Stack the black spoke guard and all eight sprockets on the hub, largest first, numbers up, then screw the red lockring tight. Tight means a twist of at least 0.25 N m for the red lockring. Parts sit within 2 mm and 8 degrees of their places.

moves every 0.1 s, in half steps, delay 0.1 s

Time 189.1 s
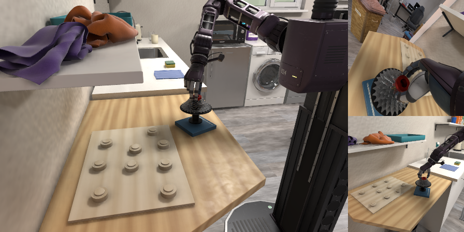C525 R519582457500600499469499405047t512509604i520569605m505569605r492534555l482533550e547506533

R501500502500420500500e483614530
R503500500500414500500
R503498497497422500500
R503498495498442501500
R502498496500470500500
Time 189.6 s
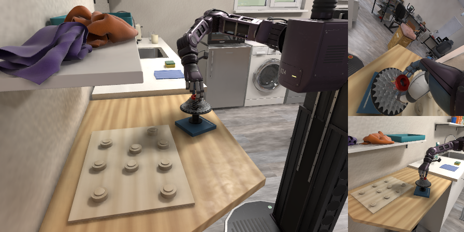C525 R519582458501600498532497405047t512509604i520569605m505569605r492534555l482533550e542524534

hold
R502500499500498500500
hold
hold
Rt500505500i500495500m500495500
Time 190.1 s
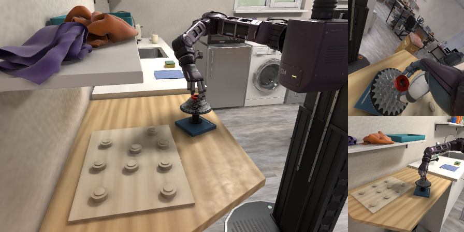C525 R519582458501600498540497408047t512509604i520569605m505569605r492534555l482533550e541524533

Rt500502500i500497500m500496500
Rt501510499i500496500m500496499r500500499l500500499
Rt501515498i500494499m500494498r500500498l500500498
Rt501516497i500493499m500493498r500500498
R503500497501502502500t501510498m500495499r500500498l501500498
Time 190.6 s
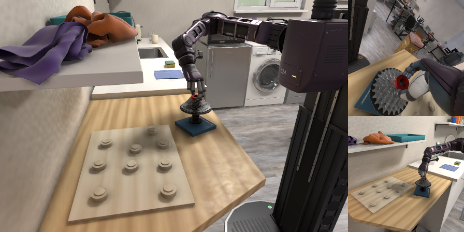C525 R519582458501600498540498408034t513517604i520564605m505564605r492534553l482533548e541524533

R503500497501512502500t501511498i499494499m500494499r500500498l501500498
R503500497500524500500t501512498i499493499m500493499
R503498497500538500500t502514498r500501498l500501499e517484517
R503500497500546500500t503516497i499492499m500492498l500501499
R502500499498544501500t505518496i499492499m499491498
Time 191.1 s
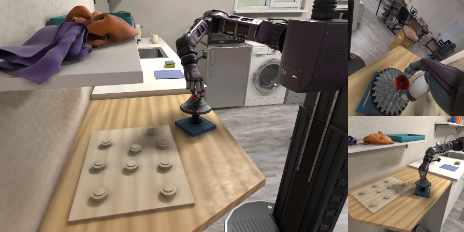C525 R519582458500600499518499402033t510517604i521562605m506563605r492535551l482534546e544521536

R502500499497534500500t506519496i498491499m499490498r500501499l500500499
R500500497499520498500t507521495i498490498m499490497
R500500497500508500500
Rt508523494i498489498m500489497r500500499l500500499
hold
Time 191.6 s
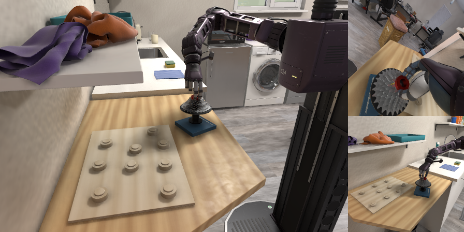C525 R519582458500600498502498400032t510517604i521562605m505562605r492535550l482534545e546520538

Rt509525492i498488497m500488496r500500499l500501499
R502500499500508500500t508526492i497487497
R502502499500524500500t508527492m500487496r500501499
R503500497500528500500t508528491i497486497l500500499
R502500499500518500500t508529490i497485496m499486495r500501499
hold
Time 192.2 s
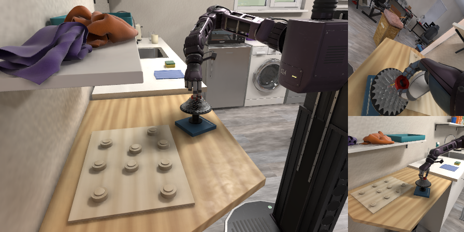C525 R519582458499600498489498401032t511517604i520562605m505562605r492536548l482535544e547517538

hold
hold
R500500497
R500502497500514500500e503502503
R502502499500536500500t509530490m501486495r500500499e509502511
R502500499500542500500
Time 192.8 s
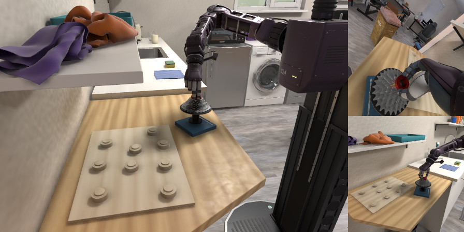C525 R519582458499600498483498401032t512518604i520562605m504562605r492536548l481535543e547517539

hold
hold
hold
R503502497500518500500
R503502497500530500500
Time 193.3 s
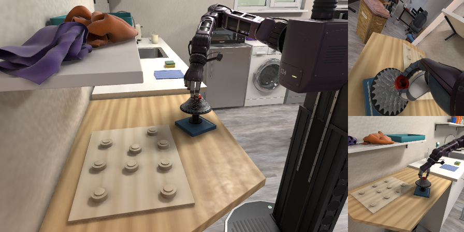C525 R519582458499600498468498405032t511518604i520562605m506562605r492536547l481535543e548517539

R502500499500526500500
Rt513530489
hold
hold
R503500497500518500500
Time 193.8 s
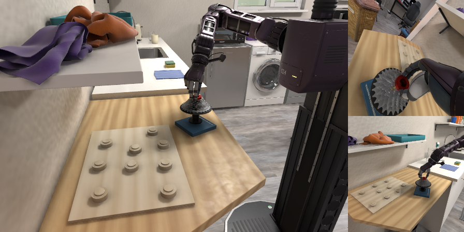C525 R519582458499600499456498410031t509518604i520562605m506562605r492536547l481535543e548516539

R503500497500532500500
R502500499498528501500t515530489
R503500497
hold
hold
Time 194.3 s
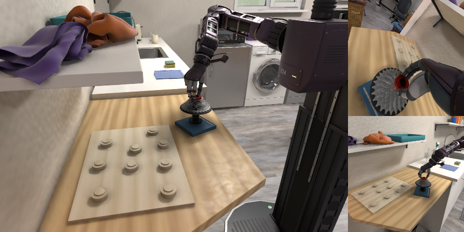C525 R519582458499600498443498418032t512518604i520563605m506562605r492536547l481535543e548518540

Rt509523493i498488497m499489497
R505500496500496500500t503508498i499496499m500496499
R505502496500478500500t500499500i500501500m500501500e503502503
R503502497500458500500t500497500i500503500m500503500e504512507
R502502499500438500500t501495500i500505500m500505500
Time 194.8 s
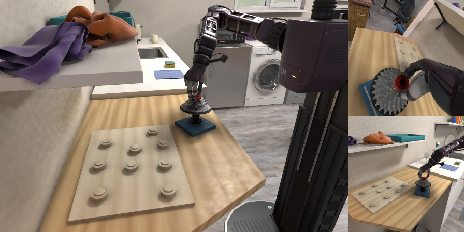C525 R519582458499600499455498411036t512515604i519565605m505564605r492536547l481535543e548518540

R500500497500426500500t501492500i500507500m500507500r500498502l500500501e492532499
R500498497498426501500i501503500m500508500r500499502l501499504e487552497
R500500497498432501500t500497500r500498506l500499504
R502500499498448501500t500501500m500499500r500500504l500499502
R502498496500472500500i500499500r500500502l500500501
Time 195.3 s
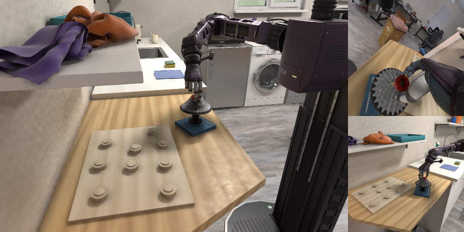C525 R519582458500600498511498401049t512509604i520569605m505572605r492534552l481534547e545527538

Rr500500502l500500501
hold
Rm500499500l500500501
Rr500500502l501499502
Rl501499502
R502500499
R500502500
hold
